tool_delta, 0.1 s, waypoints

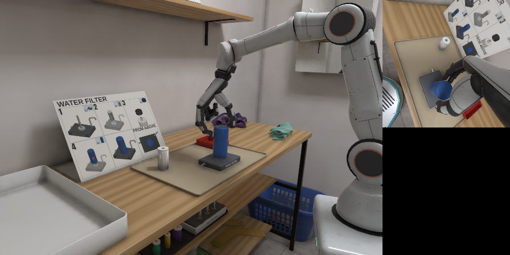R 119 269 1047, 38 92 -3, -92 39 6, 70, tips 21 21 177, 34 112 178, 9 112 178, -14 58 91, -30 55 83. Base. Camera 1240, 0 25 97, 100 -2 0

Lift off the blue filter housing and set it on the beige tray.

R501499499493513538501t500500500i500499500m500500500r500500502l500500501 B500500500
